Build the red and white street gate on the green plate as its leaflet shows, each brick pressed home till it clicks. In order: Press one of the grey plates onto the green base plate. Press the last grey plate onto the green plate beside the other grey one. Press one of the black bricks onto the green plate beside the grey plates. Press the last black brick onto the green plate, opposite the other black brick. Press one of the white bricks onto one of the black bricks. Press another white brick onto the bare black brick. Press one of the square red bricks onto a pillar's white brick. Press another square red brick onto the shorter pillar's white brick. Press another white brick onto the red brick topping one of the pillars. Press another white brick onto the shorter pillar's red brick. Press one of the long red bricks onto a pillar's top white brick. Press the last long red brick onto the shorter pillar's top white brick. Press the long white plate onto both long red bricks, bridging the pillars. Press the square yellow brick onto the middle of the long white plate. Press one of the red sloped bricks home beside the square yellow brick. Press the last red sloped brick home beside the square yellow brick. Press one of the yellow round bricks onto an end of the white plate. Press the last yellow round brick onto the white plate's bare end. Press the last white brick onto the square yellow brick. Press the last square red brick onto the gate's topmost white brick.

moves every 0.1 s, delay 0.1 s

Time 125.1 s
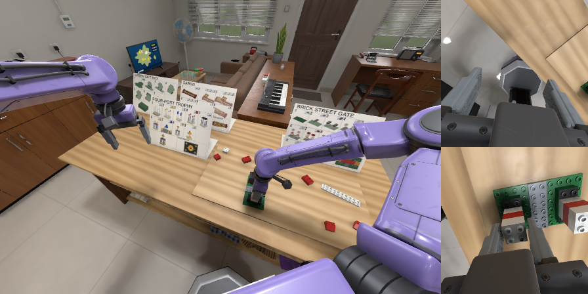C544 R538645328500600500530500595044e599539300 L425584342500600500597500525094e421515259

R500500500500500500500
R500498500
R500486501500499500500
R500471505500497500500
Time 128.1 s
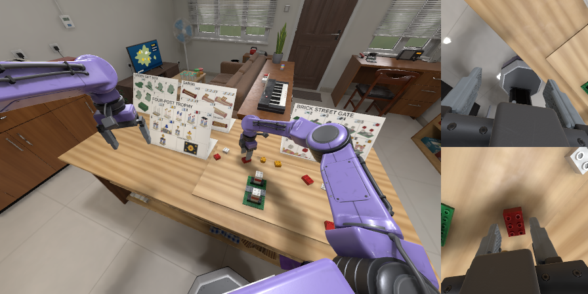C544 R535653389500600500464500593044e572565321 L425584342500600500597500525094e421515259

R500517500
hold
R500504500
hold
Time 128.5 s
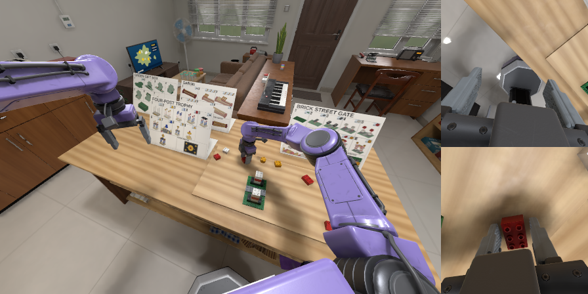C544 R535660389500600500464500593044e570569321 L425584342500600500597500525094e421515259

hold
hold
hold
R500500500500500500460
R500500500500500500460
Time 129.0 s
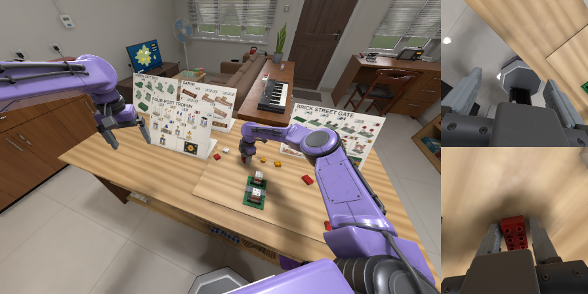C544 R536660389500600500464500593044e570569321 L425584342500600500597500525094e421515259

R500500500500500500460
hold
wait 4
R501487495500503500500
R502475491500507500500
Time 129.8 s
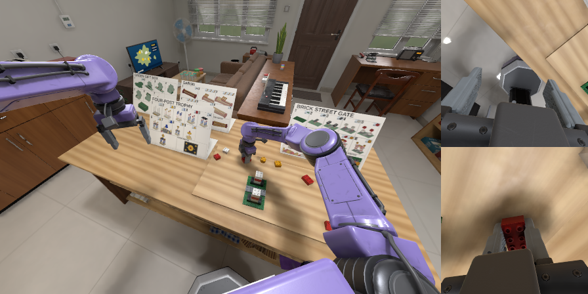C544 R536660389500600500464500593030e570569321 L425584342500600500597500525094e421515259

R504467486501519500500e521470492
R505467482500531500500
R505470480500540501500
R506473479499544501500
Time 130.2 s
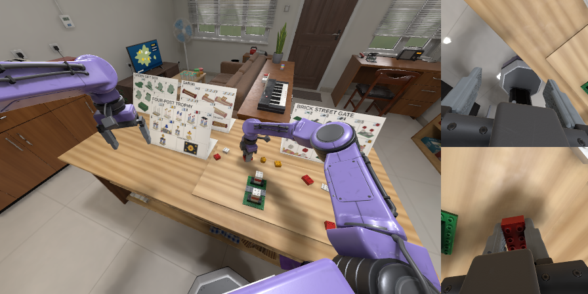C544 R536652385500600501478499598030e575561320 L425584342500600500597500525094e421515259

R506475477499546501500
R507475476499547500500e513469487
R507476475499547500500
R507476474499547500500
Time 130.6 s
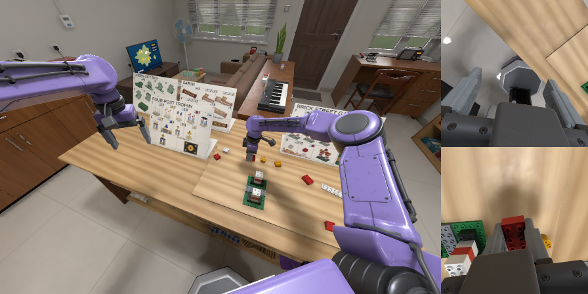C544 R538644379499600501525499597030e580551316 L425584342500600500597500525094e421515259

R507478474499547500500
R507478474499547500500
R508480473499547500500
R508480472499547500500e504469479
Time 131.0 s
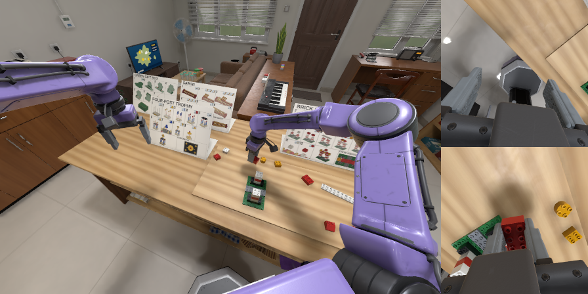C544 R540637371500600501569499573030e582541311 L425584342500600500597500525094e421515259

R508482471499547500500e503470478
R508483470499547500500
R508486469499547500500
R509490469499546500500
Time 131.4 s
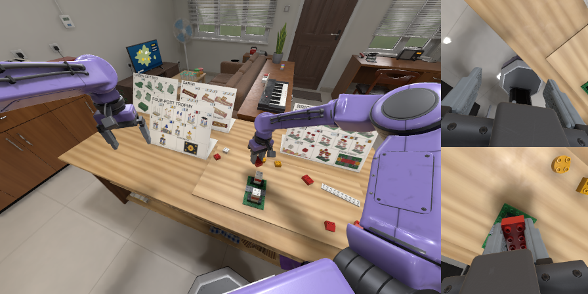C544 R543631362500600501595500531030e583531304 L425584342500600500597500525094e421515259

R508496472499542500500
R507503476499536500500e493483487
R505509484500527500500
R503512490500518500500
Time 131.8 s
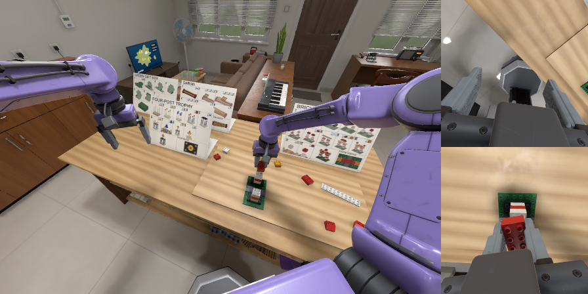C544 R545629354500600500599500486030e581523298 L425584342500600500597500525094e421515259

R502510495
hold
hold
hold
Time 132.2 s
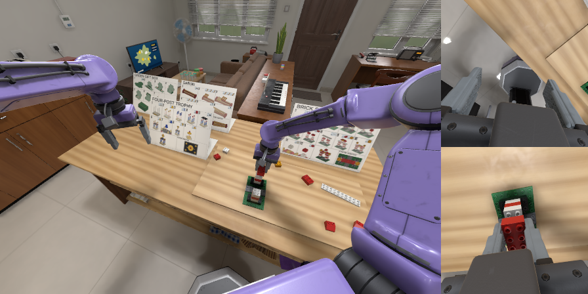C544 R546633351500600500595500470030e580522298 L425584342500600500597500525094e421515259

hold
R499507499
R498513499
R498516499499500500500
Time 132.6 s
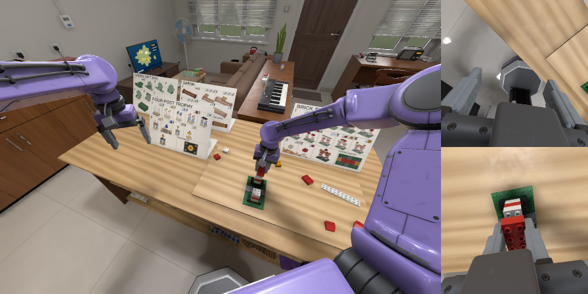C544 R546634351500600500595500470030e580522298 L425584342500600500597500525094e421515259

R498516500
R499512500
R500509500
R500505500
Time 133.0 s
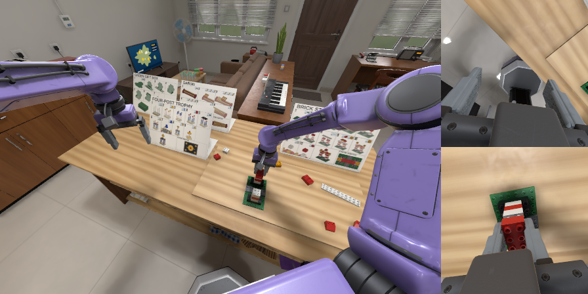C544 R545638351500600499595500470030e578524300 L425584342500600500597500525094e421515259

hold
hold
hold
R500506500
R500510500
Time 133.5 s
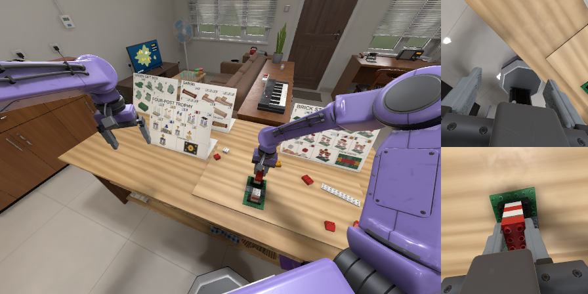C544 R545639351500600500595500470030e578525301 L425584342500600500597500525094e421515259

R500512500
R500513500
R500512500
R500511500
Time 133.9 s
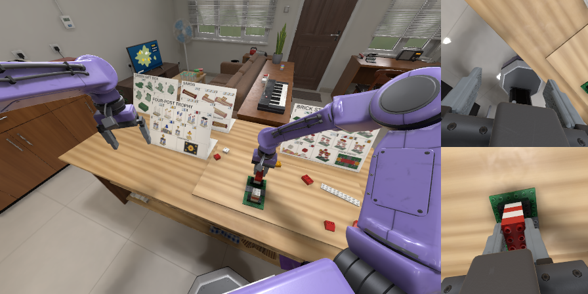C544 R545640352500600500595500470030e577526303 L425584342500600500597500525094e421515260

R500506500
R500502500
R500500500
hold
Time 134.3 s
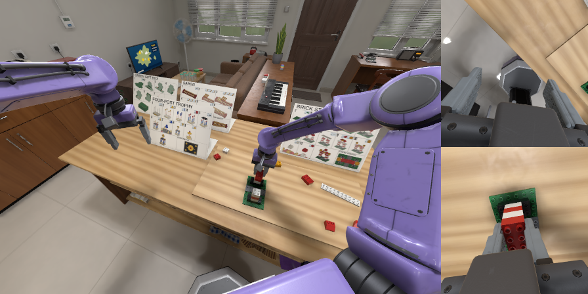C544 R545640351500600500595500470030e577525302 L425584342500600500597500525094e421515259

hold
hold
R500500500500501500514
hold
hold
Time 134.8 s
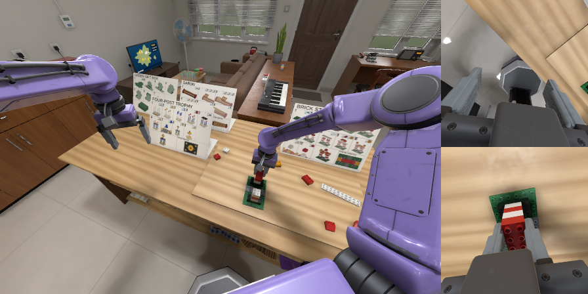C544 R545640351500600500595500470038e577525302 L425584342500600500597500525094e421515259

hold
R500498500
R502486500500499500500e509496493
R506471500500497500500
R519456500500491500500
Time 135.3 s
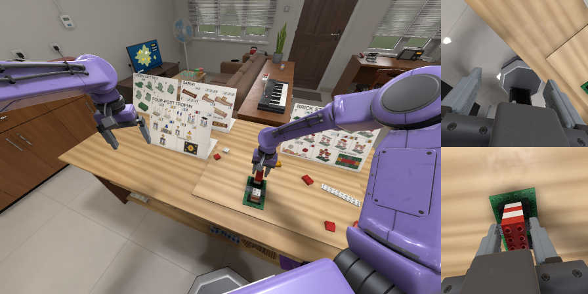C544 R545639351500600500595500469044e577525301 L425584342500600500597500525094e421515259

R536450500500485500500
R555461501500481500500e550499466
R569478502500479500500e555511470
R577499502499478500500e554522476
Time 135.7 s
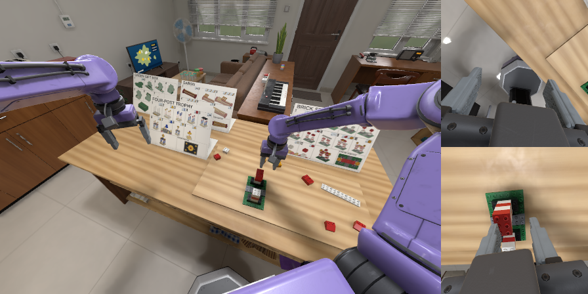C544 R554625351500600500598500481044e588521292 L425584342500600500597500525094e421515259

R579515502499477500500e550528481
R578526502499477499500e546534485
R577532502500477499500
R576537502500477499500
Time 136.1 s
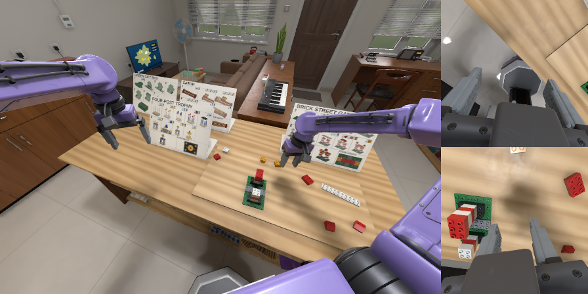C544 R577627352499600500600501505044e604529285 L425584341500600500597500525094e421515259

R574540501500478499500e526532494
R566539501500480499500e515523500
R557535501500483499500e509518503
R544527501500487499500
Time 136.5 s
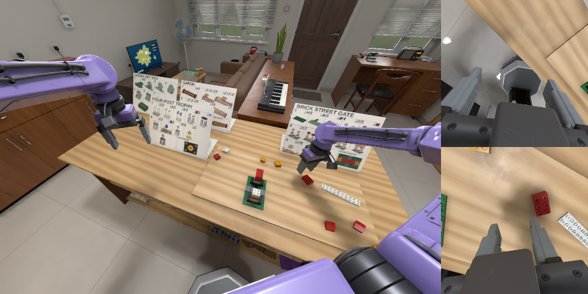C544 R599638353499600500596501528044e614539283 L425584342500600500597500525094e421515259

R533521500501492499500
R520513500
hold
hold
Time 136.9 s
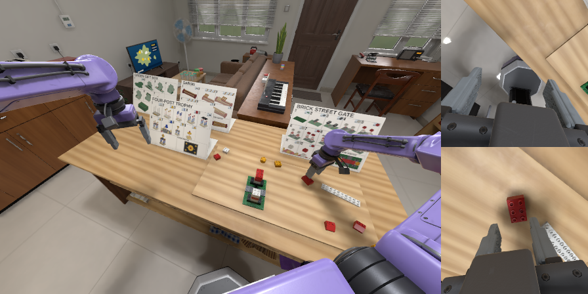C544 R611645353499600500592501539044e616544283 L425584342500600500597500525094e421515259

hold
hold
R500516499
R501532499500502500500
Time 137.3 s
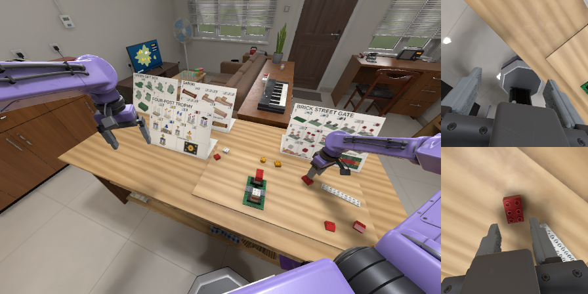C544 R612646353500600500592500539044e616544283 L425584342500600500597500525094e421515259

R501540499
R501537500e502522511
R500527500e502518508
R500518500
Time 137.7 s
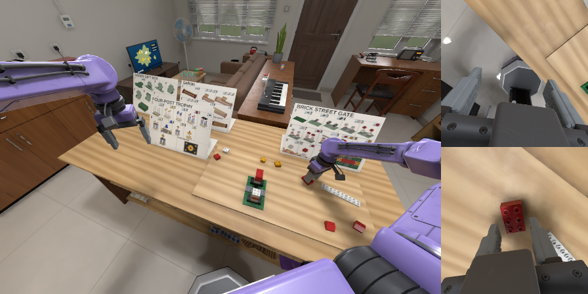C544 R612656353500600500593500538044e616549287 L425584342500600500597500525094e421515259

R499509499500500499500
hold
hold
R500501500500500500500
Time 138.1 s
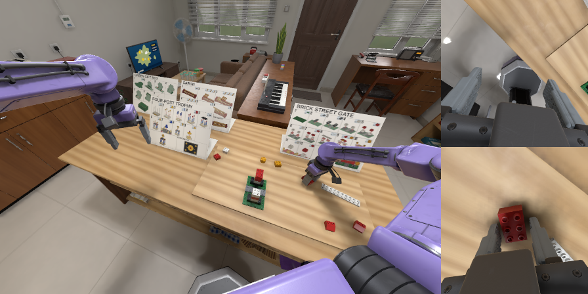C544 R612660353500600500593500537044e617552288 L425584342500600500597500525094e421515259

hold
hold
R500500500500500500460
R500499500500500500460
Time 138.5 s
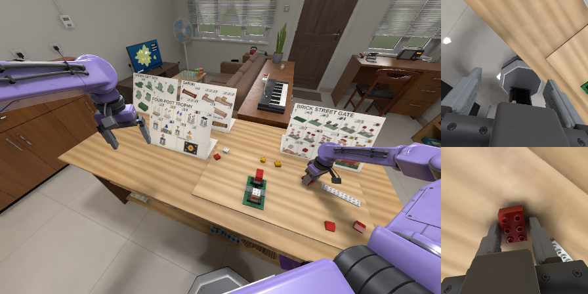C544 R612661353500600500593500537044e617552288 L425584342500600500597500525094e421515259

R500499500500500500460
hold
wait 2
R491488497500501500500
R480475494500503500500
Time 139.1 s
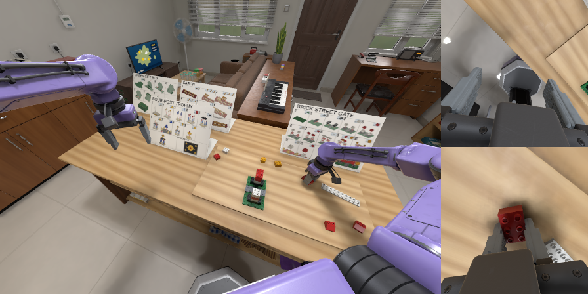C544 R613660353500600500593500537030e617552288 L425584342500600500597500525094e421515259

R462462488500508500500e488461492
R447455482500514500500e480451492
R435455477500519500500e473447493
R429458474499521500500e466447495
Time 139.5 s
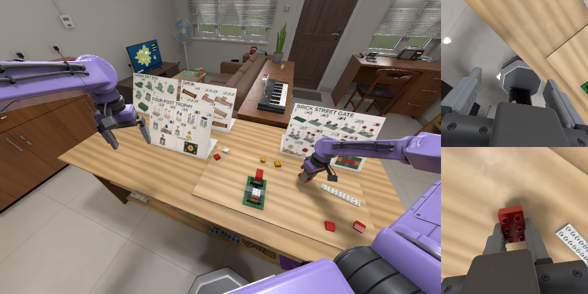C544 R601650350500600501596500529030e614543286 L425584342500600500597500525094e421515259

R425462473499522501500e461450497
R423465473499522501500e457454497
R422468472499522501500e454458498
R420471472499522500500e451462498
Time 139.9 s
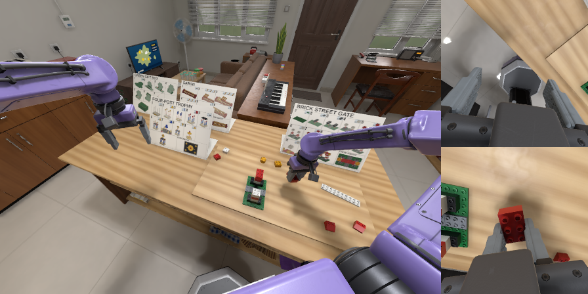C544 R578638342500600501600500506030e602527285 L425584342500600500597500525094e421515259

R419476471499521500500
R419481471499521501500
R426489473499519501500
R436497477499517501500
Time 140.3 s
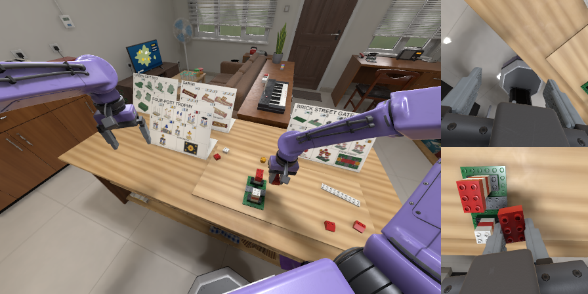C544 R554630334501600501599499484030e586515285 L425584342500600500597500525094e421515259

R452507483499512501500
R468513489500508501500e474500512
R482512494e486503510
hold
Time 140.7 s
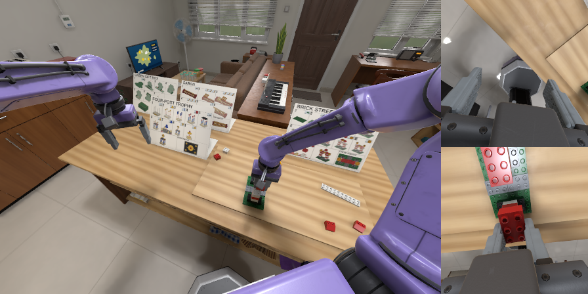C544 R540632329501600500596499471030e572511286 L425584342500600500597500525094e421515259

R497503499
R499501499
hold
hold
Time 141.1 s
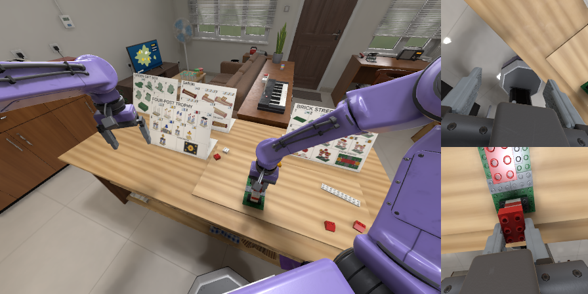C544 R538633328500600500595500470030e571512288 L425584342500600500597500525094e421515259

R500506499499500500500
R499512499
R499516499
R499516500
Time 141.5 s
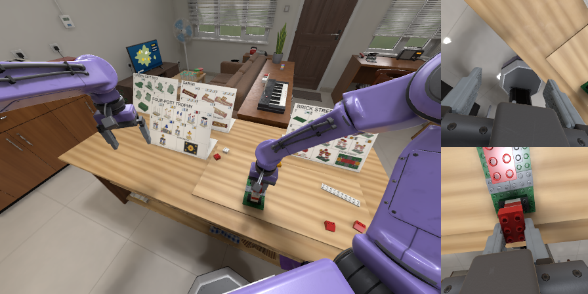C544 R538635328500600499595500470030e570512289 L425584342500600500597500525094e421515259

R500513500
R500509500
hold
hold
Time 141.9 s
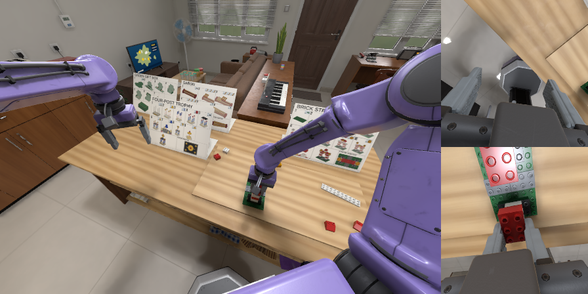C544 R538639328500600499595500470030e568514292 L425584342500600500597500525094e421515259

R500502500
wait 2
R501502500
R502502500
R502502501
R502503501
R502506501
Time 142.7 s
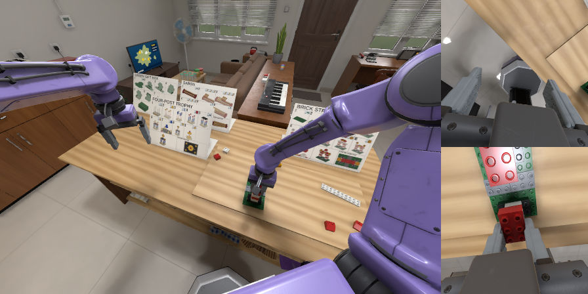C544 R538639328500600499595500470030e568514292 L425584342500600500597500525094e421515259

R501508500
R500511500
R500512500
hold
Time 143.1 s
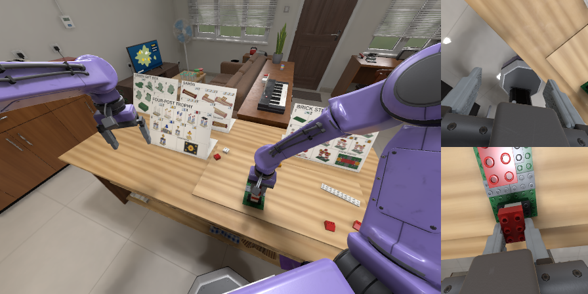C544 R538640328500600500595500470030e568515294 L425584342500600500597500525094e421515259

R501510500
R501506500
R501501500
hold
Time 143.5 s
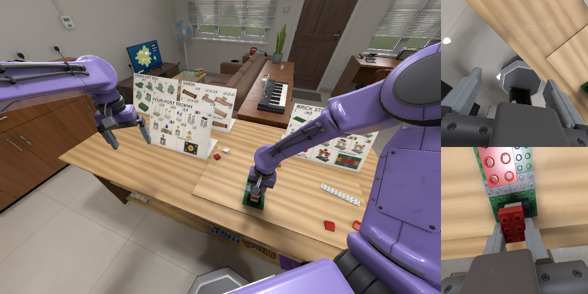C544 R538640329500600500595500470030e568515294 L425584342500600500597500525094e421515259

hold
hold
hold
hold
R500500500500499500514
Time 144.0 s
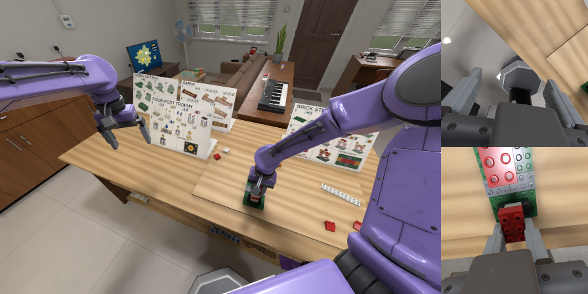C544 R538640328500600500595500470030e568515293 L425584342500600500597500525094e421515259

hold
hold
R500500500
R501498500
R502485500500499500500
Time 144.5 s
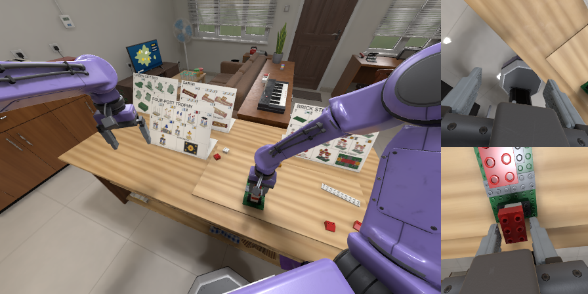C544 R538640328500600500596500471044e567515293 L425584342500600500597500525094e421515259

R506469500500497500500
R516450501500490500500e539486463
R526441501500484500500e552489455
R528451501500484500500e548495461
